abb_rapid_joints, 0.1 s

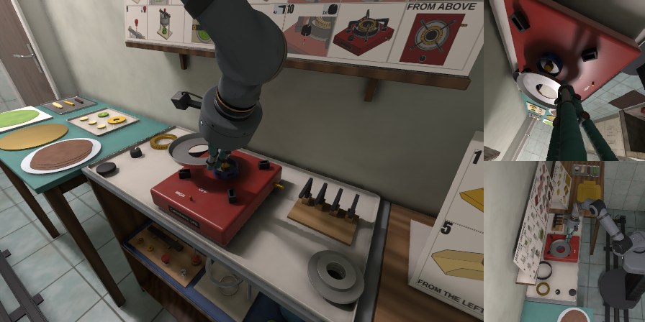R joints -31 75 54 85 17 66 -58, 572 -75 138, 22 46 -86, -40 -76 -51, 7. Torso joints 829. Base. Camera 250 -372 434, 69 46 -56, 56 -83 0
MoveAbsJ [-31.5,74.6,54.2,85.3,17.4,66.5,-58.1], vmax, fine, tool0;
g_MoveTo 6.9;
Set_torso [829.1];
Set_base [0.0,0.0,0.0];

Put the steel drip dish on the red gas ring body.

MoveAbsJ [-19.7,64.5,59.9,74.4,12.4,75.3,-63.2], vmax, fine, tool0;
g_MoveTo 0.5;
Set_base [0.0,-0.1,0.0];
